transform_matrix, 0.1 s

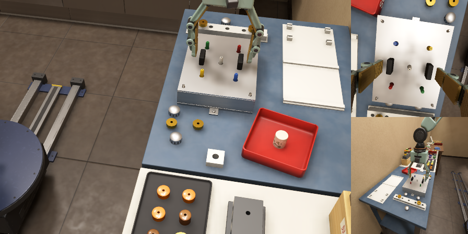R 903 65 89, 0 0 -100, -100 0 0, 135. Camera 916 -806 782, -10 66 -74, 99 17 1
matrix: -0.002 -1.000 0.004 0.903 -1.000 0.002 -0.001 0.065 0.001 -0.004 -1.000 0.089; gripper: 0.135

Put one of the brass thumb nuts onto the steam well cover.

matrix: 0.042 -0.999 0.003 0.905 -0.999 -0.042 -0.001 0.071 0.001 -0.003 -1.000 0.115; gripper: 0.095
